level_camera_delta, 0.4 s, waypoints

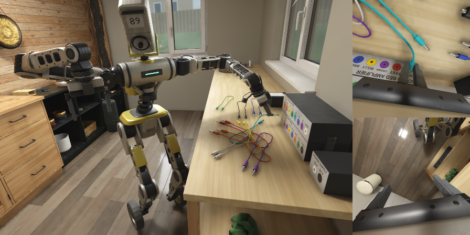R -320 247 684, 0 100 0, 85 0 53, 110. L 484 439 1037, 47 88 -11, 23 0 97, 13. Base. Camera 507, -2 38 92, 100 6 0

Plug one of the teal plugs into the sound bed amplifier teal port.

R500500500 L516524497499501496487
